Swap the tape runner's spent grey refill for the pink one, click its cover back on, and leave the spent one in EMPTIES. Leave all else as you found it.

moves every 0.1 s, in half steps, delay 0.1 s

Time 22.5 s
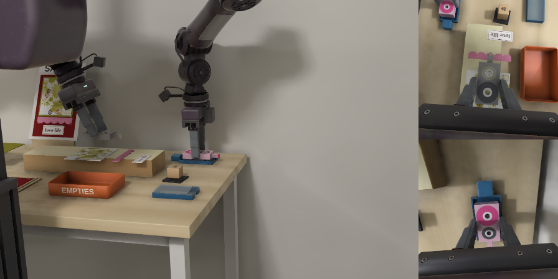C514 R492603618501600500527500596039e517497559 L432583601541591489473500404040e330523615

R499508498
hold
hold
R499500498500500500517
hold
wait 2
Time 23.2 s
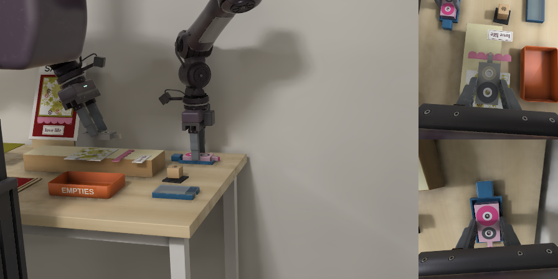C514 R492605618501600500527500596039e516498559 L432583601541591489473500404040e330523615

hold
hold
R499486498
R499468498
R498448494500500500520
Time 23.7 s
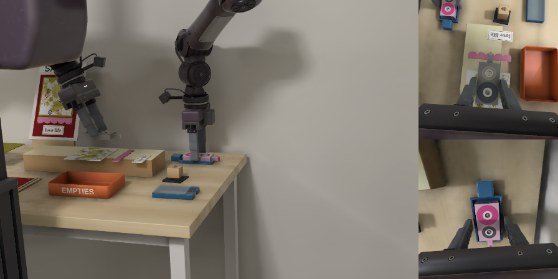C514 R492603618501600500527500596056e517497559 L432583601541591489473500404040e330523615

R497432489e512462492
R492434467
R488450433
R485470408
R485488400
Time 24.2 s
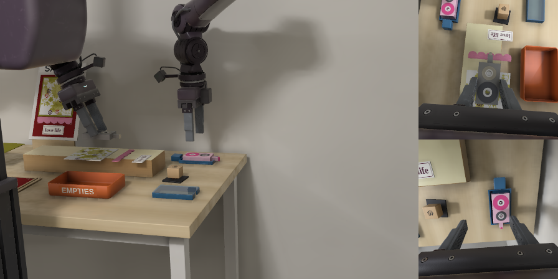C514 R490588608501600500527499596076e523489552 L431583601541591488473500404040e330523615

R484498398
R482500399e526498442
R482500399e524498441
R481498401e521504439
R482500399e519504438
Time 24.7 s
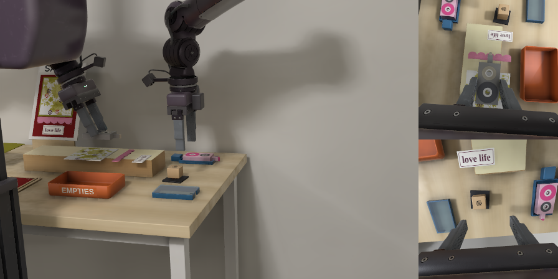C514 R485588580501600500527499596076e532488534 L432583601541591489473500404040e330523615

R482500399e516502437
R482512405e511508440
R485532417499500502500e505516446
R488544441
R493544471500500500500
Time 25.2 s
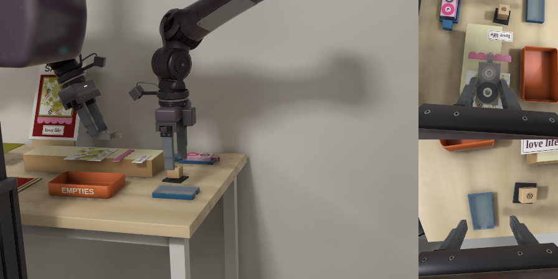C514 R481593555500600500527500596076e535491516 L432583601541591489473500404040e330522615

R498532492
R499516498
hold
hold
hold
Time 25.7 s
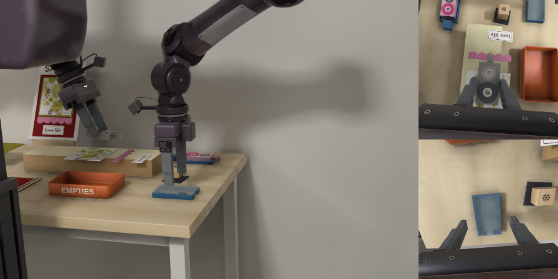C514 R480598553500600500527500596076e535494515 L432583601541591489473500404040e330523615

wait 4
R498500501
hold
hold
R498498499
hold
R498500499
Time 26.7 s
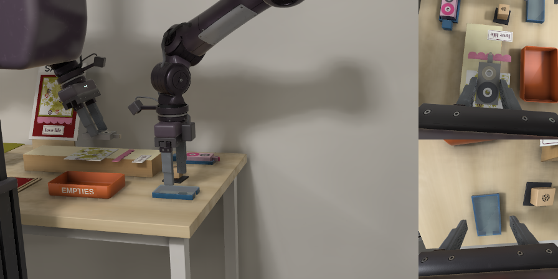C514 R480598553500600500527500596076e535494515 L432583601541591489473500404040e330523615

R499514498
R501528496
R499528496500498500500
R499524498
R498520499
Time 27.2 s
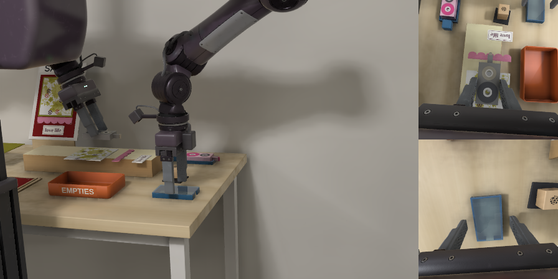C514 R481604553500600500526500597076e534496516 L432583601541591489473500404040e330523615

R498518499
R499510498
hold
hold
R498498499500500500460
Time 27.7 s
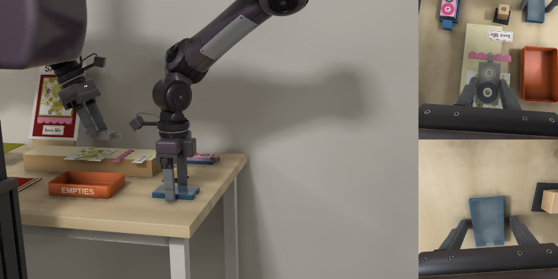C514 R481607553500600500526500597076e534498517 L432583601541591489473500404040e330523615

R498500499500500500460
R498500501500500500460
hold
R499498498499500498460
R499498498501500498460
R498496499502500499490
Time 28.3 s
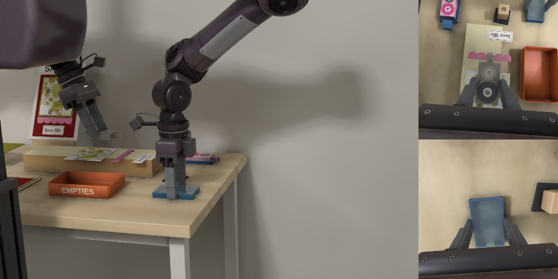C514 R481607553500600500526500597053e534498518 L432583601541591489473500404040e330523615

R498482499500500500490
R498462501500500500490
R498442501e504472493
R500430506
R504434534
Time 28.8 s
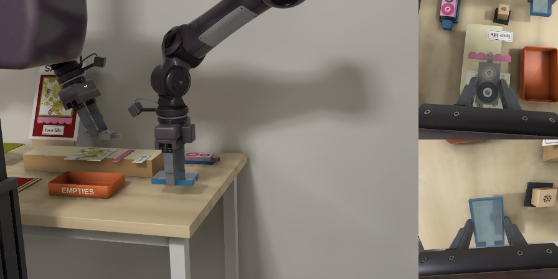C514 R480597553500600501526499597053e534494515 L432583601541591489473500404040e330523615

R509446566
R514468588
R514486596
R513496598500502500500e483492574
R513498598e482492570
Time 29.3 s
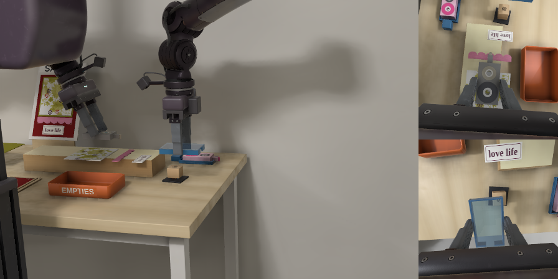C514 R484588574500600500526500597053e533490526 L432583601541591489473500404040e330523615

R515498598e477496568
R515498598
R515498598
R514500596
R513506592
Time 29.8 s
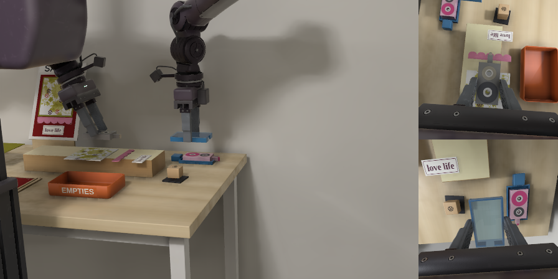C514 R489588602500600500527500596053e527488544 L432583601541591489473500404040e330523615

R512516582
R508526554
R503530524
R502520506e488508516
R502508499e493500511
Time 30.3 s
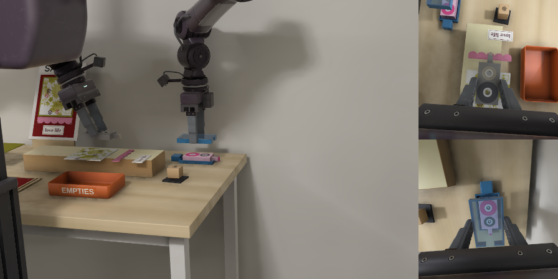C514 R491594618500600500527500596053e519492557 L432583601541591489473500404040e330523615

hold
hold
hold
hold
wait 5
R501514498
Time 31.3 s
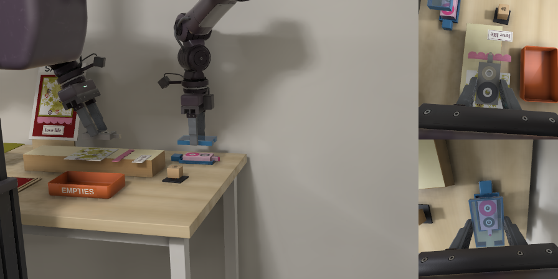C514 R491594618500600500527500596053e519492557 L432583601541591489473500404040e330523615

R503532497500502500500
R503536495
R503530497
R501522498
R499514496
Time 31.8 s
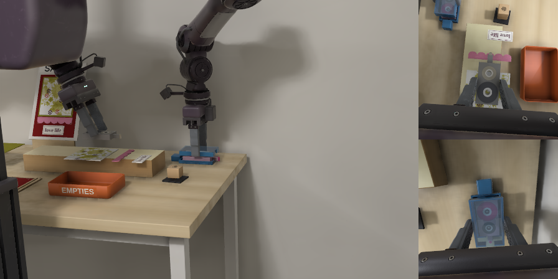C514 R492602618500600500528500596053e518496558 L432583601541591489473500404040e330523615

R494506500
R492502500
R496506499
R499510498
R499514498
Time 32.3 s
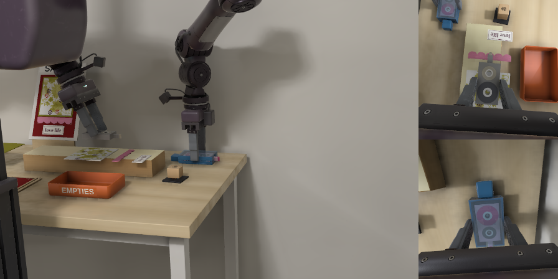C514 R491605618500600500528500596053e517497559 L432583601541591489473500404040e330523615

R499522498
R499524498
R499526498
hold
hold
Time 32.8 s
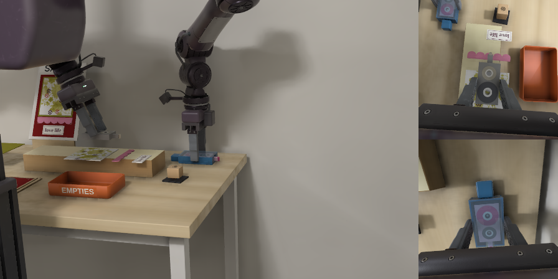C514 R492605618500600500528500596053e516498559 L431583600541591489473500404040e330523615

R499514498
R499504496
R499496498
R499490498
R499486496
R498488494
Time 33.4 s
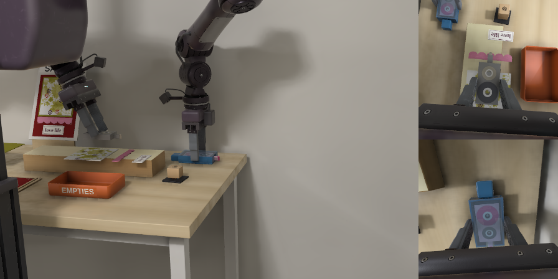C514 R492604618500600500528500596053e517498559 L432583601541591488473500404040e330523615

R499492496
hold
hold
hold
hold
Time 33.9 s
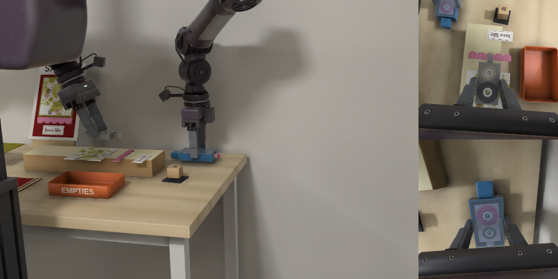C514 R492603618500600500528500596053e517497559 L432583601541591489473500404040e330523615

R499506496
R499512496500500500519
hold
hold
hold
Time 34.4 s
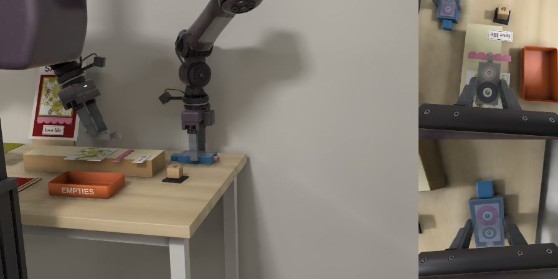C514 R491605618500600500528500596053e517498559 L432583601541591489473500404040e330523615

hold
hold
R499498498 L498500494
R499486498 L496498480
R499468498 L494498460
